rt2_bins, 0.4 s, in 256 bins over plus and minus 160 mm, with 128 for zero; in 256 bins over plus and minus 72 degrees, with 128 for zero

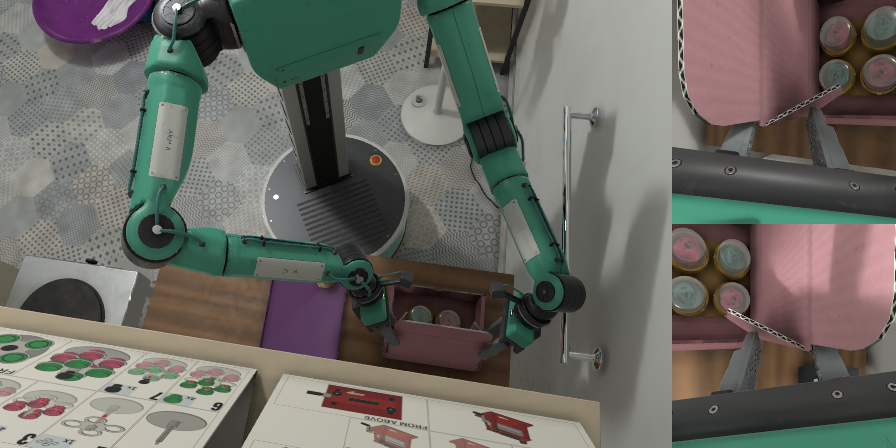R 676 -72 206, 57 21 -80, 81 -29 51, 44. L 775 99 210, 11 -60 -79, -65 56 -52, 44. Base. Camera 870 -200 1380, -37 8 -92, 36 93 -6

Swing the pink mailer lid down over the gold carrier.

0 107 140 111 130 129 130 153 105 141 111 129 129 127 154 128 128 128
